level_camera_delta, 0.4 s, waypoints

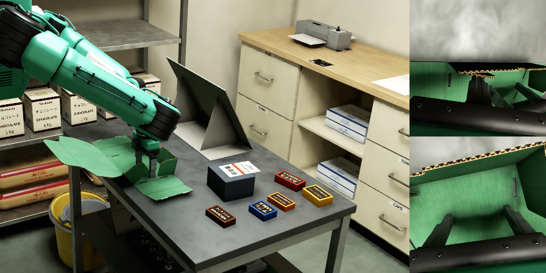R -147 908 1689, 0 100 0, 53 0 -85, 90. L -162 880 1811, 23 91 -35, 50 -42 -76, 0. Base. Camera 1763, 3 42 91, 100 -6 0

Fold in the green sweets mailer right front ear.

R501517499500500500500 L495485502500500500500 B500500500
